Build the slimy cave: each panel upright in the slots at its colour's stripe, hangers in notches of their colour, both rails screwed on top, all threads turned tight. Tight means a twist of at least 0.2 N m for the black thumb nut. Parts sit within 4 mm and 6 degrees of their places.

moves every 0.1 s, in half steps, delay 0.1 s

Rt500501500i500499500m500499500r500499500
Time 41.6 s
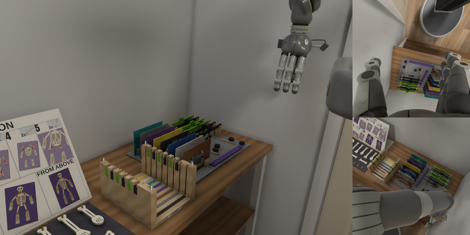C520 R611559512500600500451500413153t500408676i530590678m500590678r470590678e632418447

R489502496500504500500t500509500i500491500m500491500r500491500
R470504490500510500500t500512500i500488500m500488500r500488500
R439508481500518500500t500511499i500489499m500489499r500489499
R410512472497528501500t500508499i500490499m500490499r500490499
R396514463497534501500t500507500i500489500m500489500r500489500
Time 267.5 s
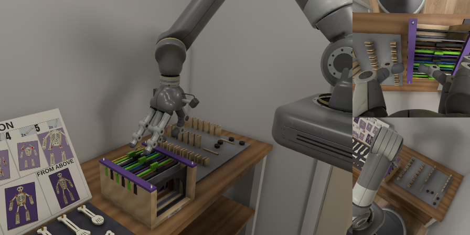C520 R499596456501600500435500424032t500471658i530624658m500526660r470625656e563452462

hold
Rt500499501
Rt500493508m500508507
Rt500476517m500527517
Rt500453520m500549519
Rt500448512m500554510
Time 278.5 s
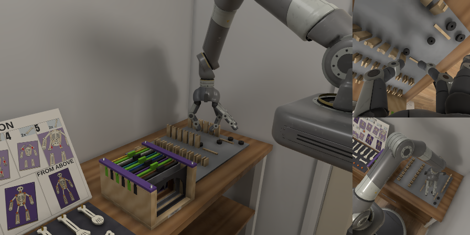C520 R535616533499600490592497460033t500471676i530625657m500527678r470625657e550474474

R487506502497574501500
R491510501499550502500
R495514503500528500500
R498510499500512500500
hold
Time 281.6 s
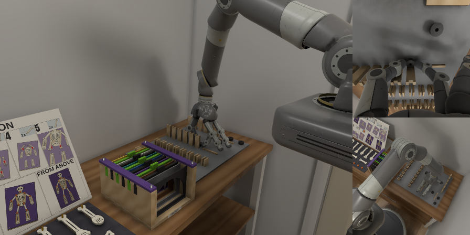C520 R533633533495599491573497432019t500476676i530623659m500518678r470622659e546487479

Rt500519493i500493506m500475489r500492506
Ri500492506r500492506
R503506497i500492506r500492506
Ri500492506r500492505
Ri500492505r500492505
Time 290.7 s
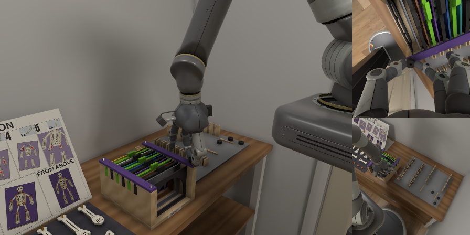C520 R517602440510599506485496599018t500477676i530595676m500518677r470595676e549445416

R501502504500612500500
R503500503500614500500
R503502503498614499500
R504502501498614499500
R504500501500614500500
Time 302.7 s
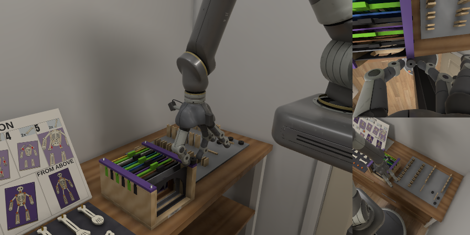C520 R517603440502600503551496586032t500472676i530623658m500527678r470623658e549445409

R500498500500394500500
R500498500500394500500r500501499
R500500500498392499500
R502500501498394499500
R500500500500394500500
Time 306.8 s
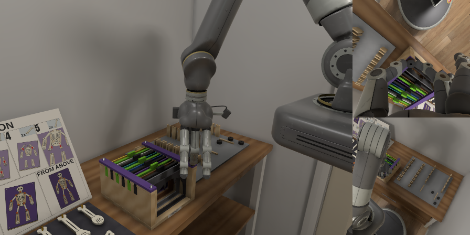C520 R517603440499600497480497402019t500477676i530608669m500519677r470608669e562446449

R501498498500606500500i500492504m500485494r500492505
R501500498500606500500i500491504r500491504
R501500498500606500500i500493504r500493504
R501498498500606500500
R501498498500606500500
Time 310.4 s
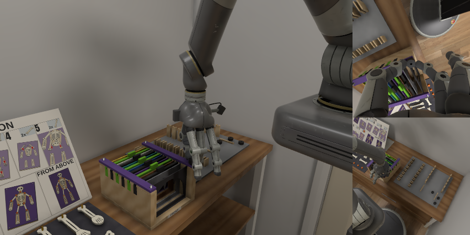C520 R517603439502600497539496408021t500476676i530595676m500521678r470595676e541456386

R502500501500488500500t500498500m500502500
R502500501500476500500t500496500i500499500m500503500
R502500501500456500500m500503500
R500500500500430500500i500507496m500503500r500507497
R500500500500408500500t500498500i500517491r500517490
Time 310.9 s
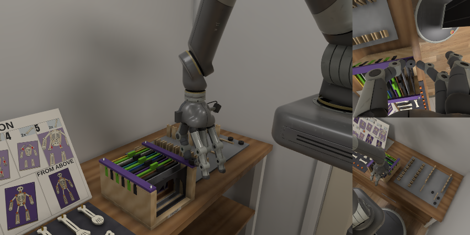C520 R517603439503600498569496428029t500473676i530595676m500524678r470597676e542454390

R500498500500396500500i500520489m500502500r500517490
R502498501500394500500i500518488r500515490
R502500501500392500500i500513490r500514489
R500500500500392500500i500510492r500511491
R500500500498392499500i500508494r500508493
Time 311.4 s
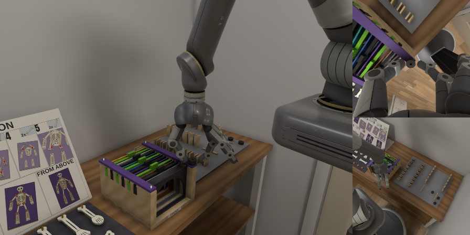C520 R517603440504600501598496521031t500472676i530620661m500526678r470620661e546448401

R500500500498394499500
R499500502500394500500r500502498
R499498502500392500500i500501499
R500498500500392500500i500502498
R500500500498394499500
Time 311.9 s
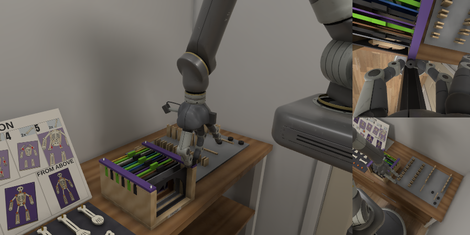C520 R517603440501600504532496595032t500472676i530623659m500526678r470624657e550444412

R502500501498394499500
R500500500500394500500
R500500500500394500500
R500500500498394499500i500503497
R500500500498394499500
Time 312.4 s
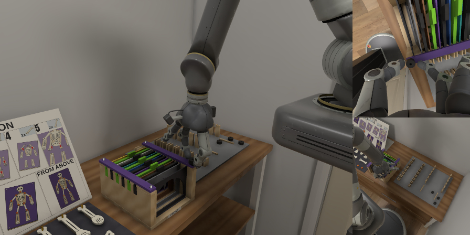C520 R517603440498600503435497576032t500472676i530623659m500526678r470624657e554443423

R502498501498394499500
R500498500498392499500
R500500500500394500500
R500500500500394500500
R500500500498392499500
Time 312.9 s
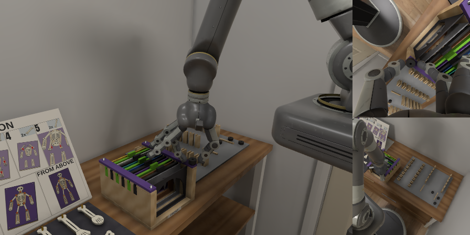C520 R517603439497600500401497484032t500472676i530622659m500526678r470624657e557443434

R502500501498392499500
R502500501498394499500
R500500500498394499500
R500500500500394500500
R500502500500394500500
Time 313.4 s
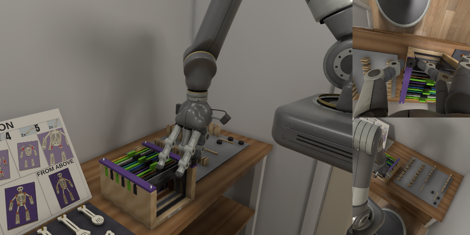C520 R517603440499600497463497407032t500472676i530622659m500526678r470624657e561445447

R501502498498392499500
R500500500498392499500
R501500503500394500500
R502500501500406500500
R501500498500426500500
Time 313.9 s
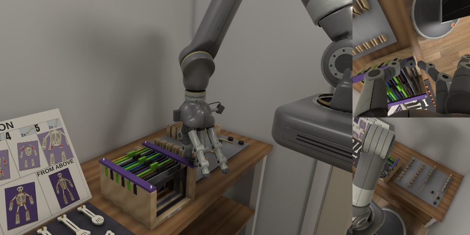C520 R517603439503600498564496423032t500472676i530622659m500526678r470624657e564449457

R500500500500454500500
R500500500500482500500
hold
hold
hold
Rt500505500i500502498m500495500
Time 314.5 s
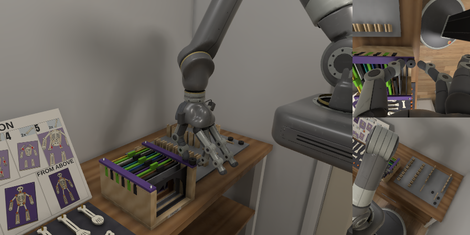C520 R517603439503600498574497433032t500472676i530622659m500526678r470624657e564449459

R500498500498502499500
R500498500498504499500t500505500m500495500
R502500501500504500500t500505500m500495500
R502502501500506500500t500502499m500497499
R500500500500510500500t500506498i500501499m500491497r500497503
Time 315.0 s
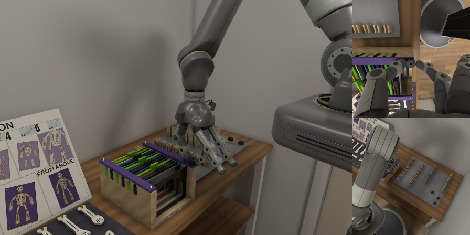C520 R517603439503600497571496430022t500476676i530621660m500521678r470624657e564449459

R500500500500516500500t500510496i500497503m500485494r500494505
R500500500500522500500t500511496i500493506m500483493r500492506
R500500500500540500500t500512496i500491507m500483494r500492506
R500500500500558500500i500492506r500492506
R500498500500580500500i500494505r500492505
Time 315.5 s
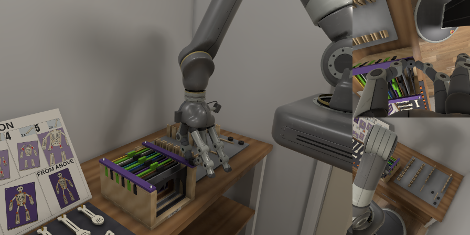C520 R517603439502600496538496408019t500478675i530612668m500519678r470614665e564448456

R500498500500598500500i500496503r500492505
R500500500500606500500i500497502r500492505
R500500500500608500500r500493504
R500500500500606500500r500494504
R500498500500606500500i500499500r500494504
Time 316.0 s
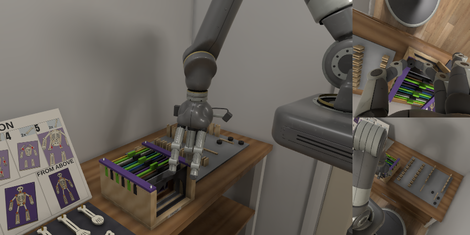C520 R517603439498600496451496413019t500478675i530608670m500520678r470604671e561445447

R498498499501606498500i500498501r500494503
R498500499501606498500i500497501r500493504
R498500499500606500500i500495503r500494503
R500498500502606501500
R499500502500606500500i500494503
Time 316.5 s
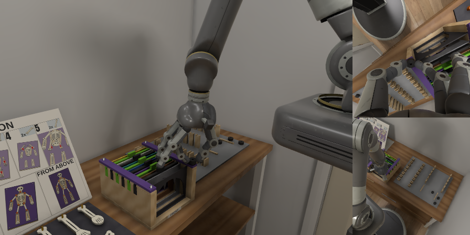C520 R517603439497600500400497506019t500477676i530603673m500519678r470595676e558442435

R499500502500606500500i500497502
R499498502500606500500
R500498500501606498500i500498501
R500500500501606498500i500500499
R499500502500606500500
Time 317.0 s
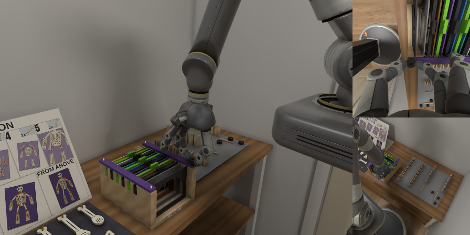C520 R517603440498600502444497583019t500477676i530599675m500519678r470595676e554442423

R500498500502606501500i500499500
R500500500503604499500i500496502
R500500500501604498500
R502500501500606500500
R502500501500606500500
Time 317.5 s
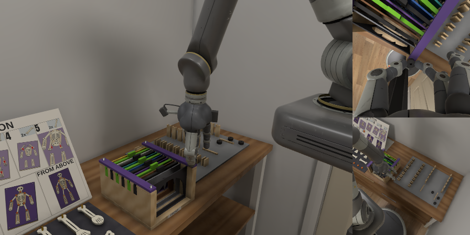C520 R517603440502600503542497591019t500477676i530596676m500519678r470595676e550444412

R500498500500606500500
R500500500501606498500
R500500500501606498500
R500498500502604501500
R500498500502604501500
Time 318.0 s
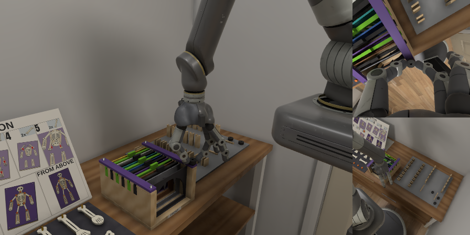C520 R517603440503600500600497502019t500478676i530596676m500519678r470595676e546448401

R502500501500606500500
R500500500500606500500
R501500498501606498500
R501498498501602498500
R500500500500584500500
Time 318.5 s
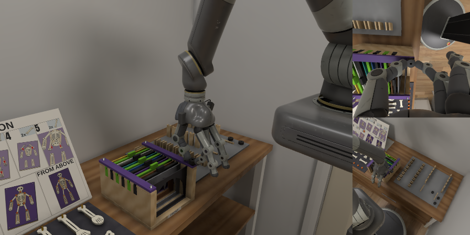C520 R517603439502600497557496418018t500478676i530596676m500519678r470595676e542454389

R502500501500562500500
R502500501500534500500
hold
hold
Rt500508497i500499500m500488495
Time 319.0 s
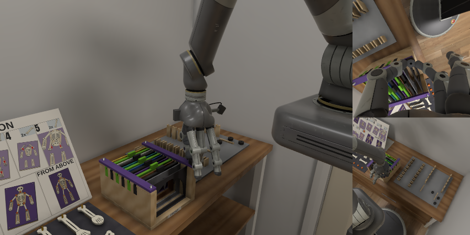C520 R517603439501600497539496408018t500478676i530596676m500519678r470595676e541456386

Rt500503499m500496499
Rt500499500i500501500m500501500
Rt500498500i500501500m500502500
Rt500497500m500503500
Rt500496500m500504500
Rt500494500i500514492m500506500r500514492
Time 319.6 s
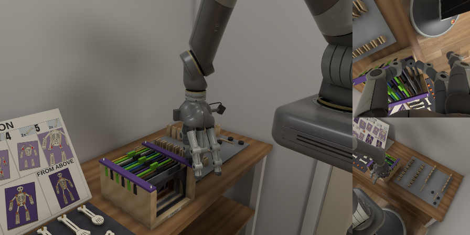C520 R517603439501600497539496408024t500475676i530596676m500522678r470595676e541456386

Ri500517490r500517491
Rt500498500i500518489m500503500r500517490
Ri500516489r500515490
Ri500513490r500513490
R500498500r500511492
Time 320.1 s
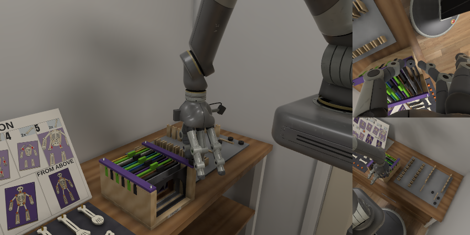C520 R517603439502600497538496408034t500470676i530618663m500527678r470616664e541456386

Ri500504496
Ri500504497r500503497
Ri500504496
hold
Ri500501499
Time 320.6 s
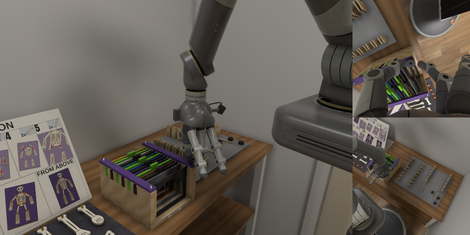C520 R517602439501600497538496408033t500471676i530624658m500527678r470624657e541456386

hold
hold
R503482505500496500500e508498488
R508466513500488500500e516492484
R524470536500468500500e513482519
R541484565500446500500e504474563
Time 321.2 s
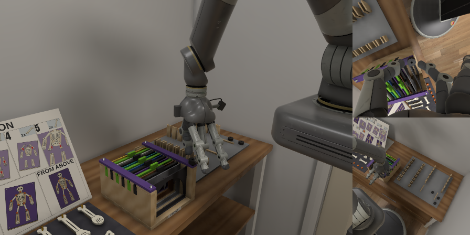C520 R518598441502600497545496411033t500471676i530624657m500527678r470624657e544453386

R553494587500430500500
R559498594500420500500
R562500593500418500500
R559500594500418500500
R557500593500420500500
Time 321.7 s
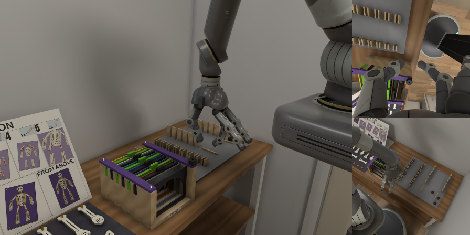C520 R534597465503600498592496462033t500471676i530624657m500527678r470624657e546447414

R556500591500422500500
R557500589502424501500
R555498588502424501500
R557498587502424501500
R557500589500424500500
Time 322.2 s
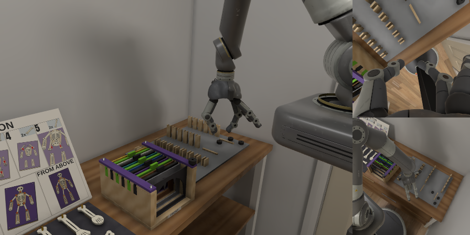C520 R549597490503600501594497535033t500471676i530624657m500527678r470624657e555445438

R557500589500424500500
R558500589502422501500
R560498592502422501500
R561498594502420501500
R561500594500418500500
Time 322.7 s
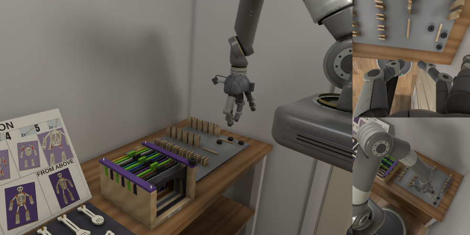C520 R566597518501600503538497592033t500471676i530624657m500527678r470624657e568447459

R561504594500418500500
R558512591502422501500
R547528573502436501500
R532550549502458501500
R517566525502478501500
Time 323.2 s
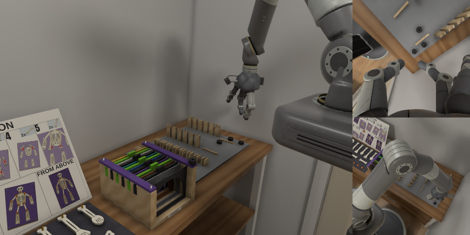C520 R580603539499600503475497597033t500471676i530624657m500527678r470624657e582456477

R506568508502492501500
R500560500
R499548497
R501532498
R500514500500500500500
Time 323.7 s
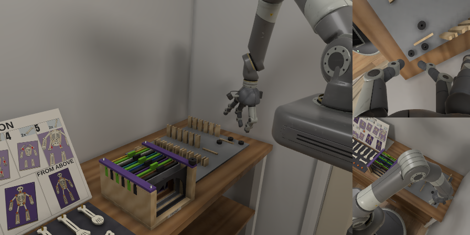C520 R580617540499600503471497596033t500471676i530624657m500527678r470624657e583465486

hold
hold
hold
hold
R500500500500486500500
R500500500500466500500
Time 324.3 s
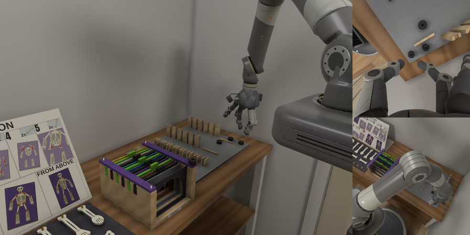C520 R580618540499600503470497595033t500471676i530624657m500527678r470624657e583465486

R500498500500440500500
R500498500500420500500
R499500502500408500500
R499500502500404500500
R497500501500404500500
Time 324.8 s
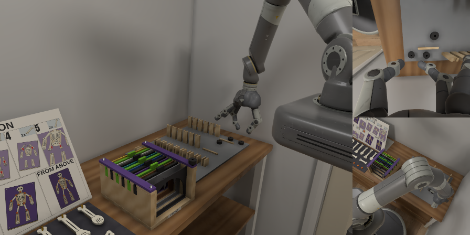C520 R580618541498600502416497554033t500471676i530624657m500527678r470624657e593465488

R500500500500404500500
R500500500500404500500
R500500500499406502500
R499500502499416502500
R499500502500430500500
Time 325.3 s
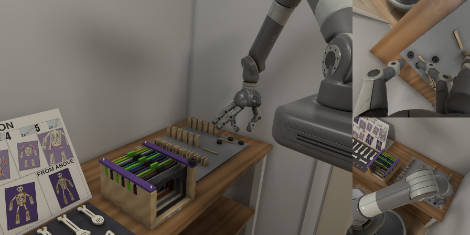C520 R580618541497600499406497467033t500471676i530624657m500527678r470624657e605467491

R497500501500450500500
R498500499500470500500
R500500500500486500500
R501500498
hold
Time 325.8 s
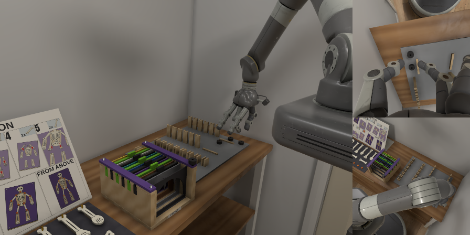C520 R580618541498600498423497437033t500471676i530624657m500527678r470624657e607468491

hold
hold
R500516500
R500534500
R498548499
R498550499
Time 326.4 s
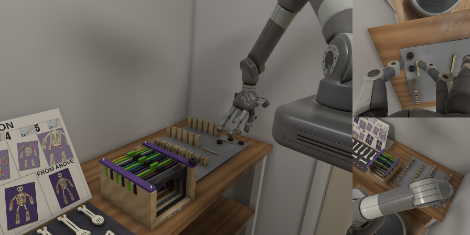C520 R580623541498600498422497437033t500471676i530624657m500527678r470624657e606472494

R501546498
R501538498
R500528500
R500518500
R500508500
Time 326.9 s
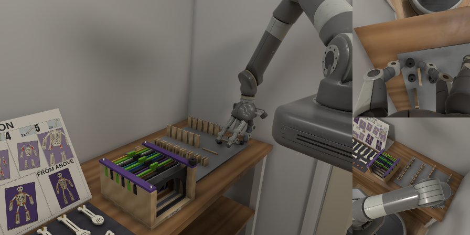C520 R580634541498600498422497437033t500471676i530624657m500527678r470624657e605479498

hold
hold
Rt500504500m500495500
hold
Rt500504500m500495500
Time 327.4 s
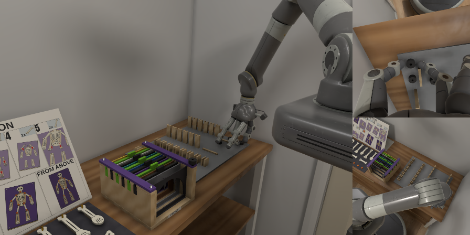C520 R580634541498600498422497437029t500472676i530624657m500524678r470624657e604479498

R498502499499500502500t500505500m500495500
Rm500495500
Rt500505500
Rt500505500
Rt500505498i500499501m500493497r500499501
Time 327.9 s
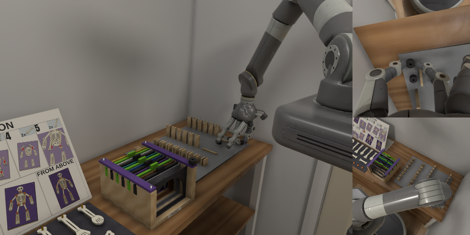C520 R580634541498600499422497437022t500475676i530624657m500520679r470624657e605479498

R499504497t500513495i500494505m500480491r500496503
Rt500519492i500493506m500470486r500493506
Ri500492506m500474488r500492506
R497504497i500492506m500474488r500492506
Ri500492506r500492506
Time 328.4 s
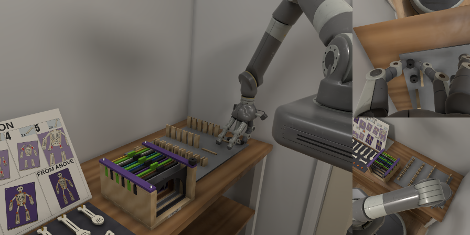C520 R580634541497600499422497437018t500476675i530616664m500517677r470616663e605479498

Ri500492505r500492505
Ri500492505r500492505
Ri500492505r500492505
Ri500492505r500493504
R501490498i500492505r500493504
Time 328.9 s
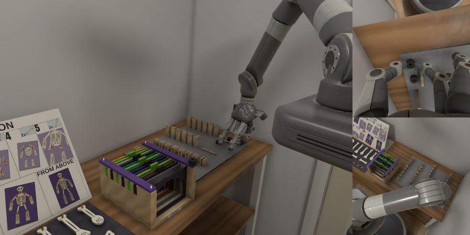C520 R580634541497600498422497437018t500477675i530603673m500517677r470604671e605479498

R501468498i500493503r500493504
R500436500
R500410500i500497501r500495503
R500398500i500497501r500495503
R498396499e507434449
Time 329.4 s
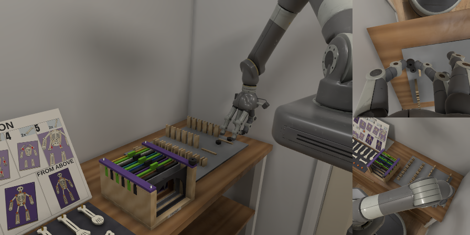C520 R580615541497600499422497437018t500477675i530596675m500517677r470597675e608466490

R494396492498498499500
R486396480498492499500
R472412459498482499500
R455438434498472499500
R442464417498466499500
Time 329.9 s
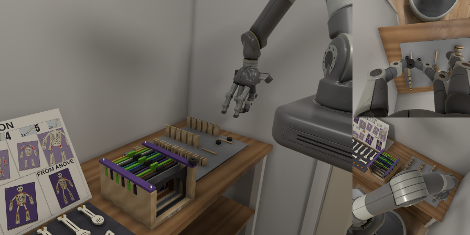C520 R574591532497600498431497428018t500477675i530595676m500517677r470594677e607449474

R434486408500462500500
R433498404500458500500
R432502401498458499500
R432500401498460499500
R433500404498460499500
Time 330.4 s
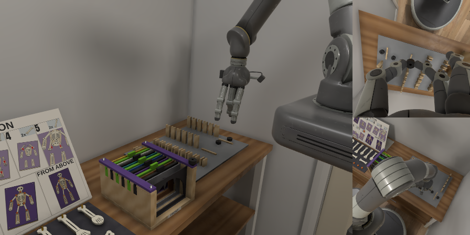C520 R555589505499600498463498407018t500477675i530595676m500517677r470594677e600442464

R433500404497458501500
R433500404499458502500
R434500402500460500500
R432500401498460499500
R431500403497460501500
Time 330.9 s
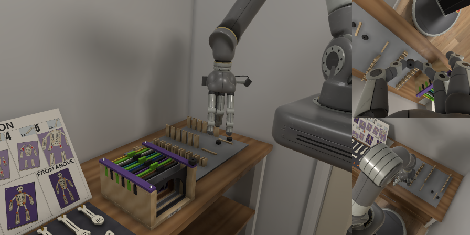C520 R537589478501600497501497400018t500477675i530595676m500517677r470594677e590440458

R433500405497458501500
R433500404500458500500
R434502402500460500500
R432500401497460501500
R433500404497460501500
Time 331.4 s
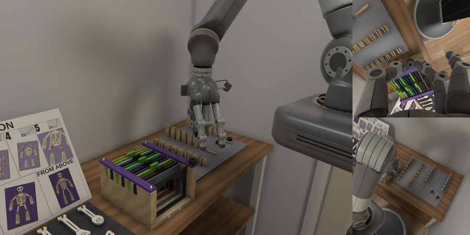C520 R519589451502600497540497408018t500477675i530595676m500517677r470594677e577441454

R433500405500460500500
R432500401500458500500
R432500401497458501500
R433500404497460501500
R435500406499460502500
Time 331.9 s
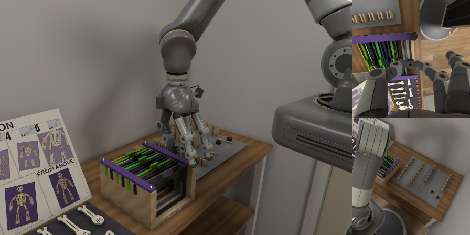C520 R500589425503600498572496431018t500477675i530595676m500517677r470594677e560447451

R436500407499462502500
R445508420500468500500
R462520445500476500500
R479530470499486502500
R491532489
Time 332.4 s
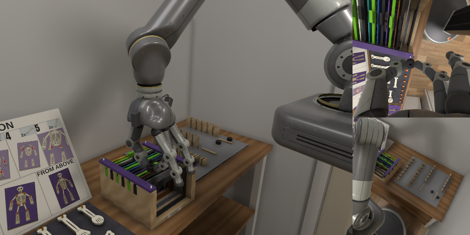C520 R488594406503600499588497452018t500477675i530595676m500517677r470594677e545456446

R499524497
R500512500
R502502501500500500500
hold
hold
